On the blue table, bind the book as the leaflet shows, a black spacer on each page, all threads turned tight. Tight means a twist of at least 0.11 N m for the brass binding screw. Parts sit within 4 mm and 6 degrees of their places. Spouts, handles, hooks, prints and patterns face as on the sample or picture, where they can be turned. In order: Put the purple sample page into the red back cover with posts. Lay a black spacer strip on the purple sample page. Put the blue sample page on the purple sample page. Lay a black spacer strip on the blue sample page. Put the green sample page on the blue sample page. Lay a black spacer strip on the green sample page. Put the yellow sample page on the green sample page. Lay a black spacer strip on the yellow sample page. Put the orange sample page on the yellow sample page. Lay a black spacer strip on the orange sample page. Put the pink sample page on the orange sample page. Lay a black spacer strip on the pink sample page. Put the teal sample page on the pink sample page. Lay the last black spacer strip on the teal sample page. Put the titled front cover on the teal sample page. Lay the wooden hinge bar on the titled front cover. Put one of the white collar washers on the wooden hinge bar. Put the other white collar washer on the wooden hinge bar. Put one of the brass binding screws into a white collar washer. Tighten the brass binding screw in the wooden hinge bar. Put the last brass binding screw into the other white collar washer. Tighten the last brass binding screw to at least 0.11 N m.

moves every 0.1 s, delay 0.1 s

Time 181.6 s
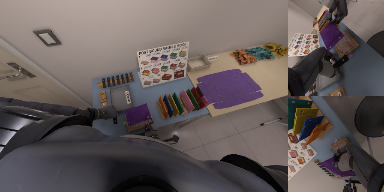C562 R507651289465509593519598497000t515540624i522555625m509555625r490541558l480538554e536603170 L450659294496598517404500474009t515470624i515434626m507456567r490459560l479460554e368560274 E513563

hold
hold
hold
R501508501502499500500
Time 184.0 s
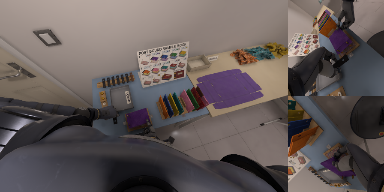C562 R506667288466514593520598493000t515540624i522555625m509555625r490541558l480538554e534606174 L450659294496598517404500474009t515470624i515434626m507456567r490459560l479460554e368560274 E513563

R499509501498500496500
R500506500
R500502499499500499500
hold
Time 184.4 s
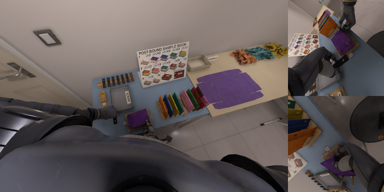C562 R506671288467518593526596490000t515540624i522555625m509555625r490541558l480538554e530606175 L450659294496598517404500474009t515470624i515434626m507456567r490459560l479460554e368560274 E513563

hold
Rt503522490i498489495m497489494l500499500
Rt501508497i499496498m499496498l499500500
Rt500499500i500501500m500501500l500501500
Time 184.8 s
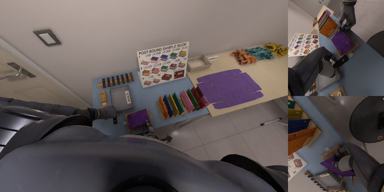C562 R506671288467519593526596489000t515540624i522555625m509555625r490541558l480538554e530606176 L450659294496598517404500474009t515470624i515434626m507456567r490459560l479460554e368560274 E513563

Rt500498500i500502500m501502500l501500500 L500500499
R500500500t500498500i500503500m501503500l501500500
Rt500497500i500504500m501504500
Rt500495500i501504500m500505500r500499502l500500503
